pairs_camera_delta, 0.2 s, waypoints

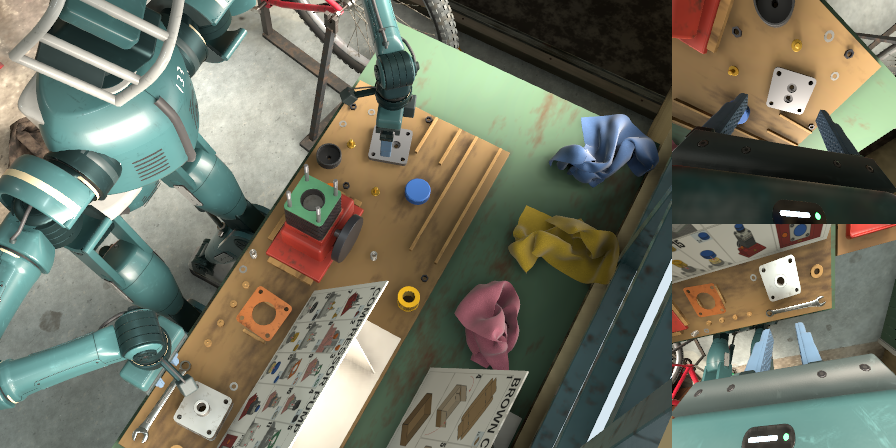R -285 243 1512, 0 40 92, -50 79 -34, 32. L 106 -191 1815, 0 40 92, 15 -91 40, 96. Base. Camera 1696, -1 -40 -91

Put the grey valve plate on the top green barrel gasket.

R: position x=+0 y=+0 z=+0 | L: position x=+6 y=+3 z=+40 rotation rx=+0.0 ry=+1.3 rz=+2.9
